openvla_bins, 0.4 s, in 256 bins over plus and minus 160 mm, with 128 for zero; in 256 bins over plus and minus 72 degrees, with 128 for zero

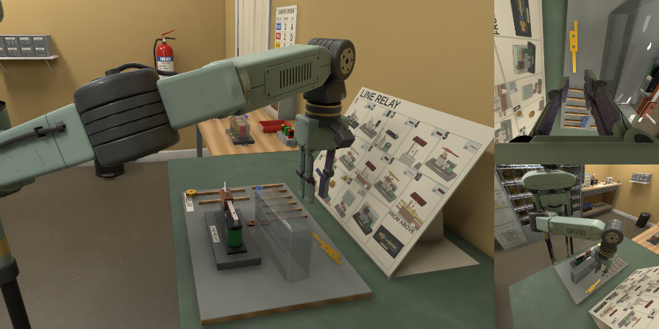R 133 49 699, -2 93 37, -94 11 -33, 26. Base. Camera 1266, 1 -93 -37

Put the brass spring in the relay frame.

131 164 142 128 128 128 55 128 128 128
